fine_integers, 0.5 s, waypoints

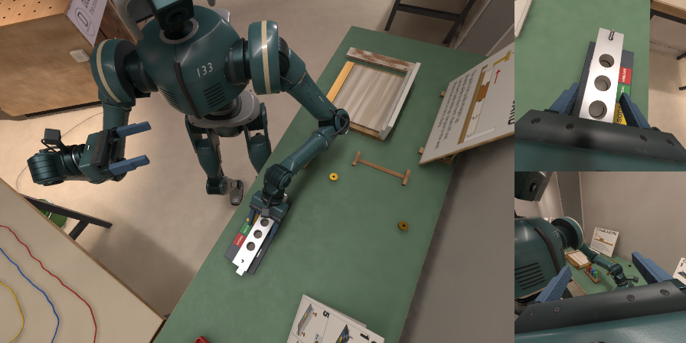R 321 -63 1248, -30 95 -7, 92 31 25, 110. L 442 163 877, 56 -32 -77, -50 -86 0, 74. Base. Camera 597 253 1663, -42 -12 -90, -1 99 -13
32064,-6349,124837,-8588,-15496,-11341,11000,44172,16328,87657,26988,-7270,9832,7391,0,0,0

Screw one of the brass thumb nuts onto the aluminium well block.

32058,-6349,124854,-8587,-15498,-11342,11000,44109,23795,92476,28148,-6355,8469,7391,1,-3,0
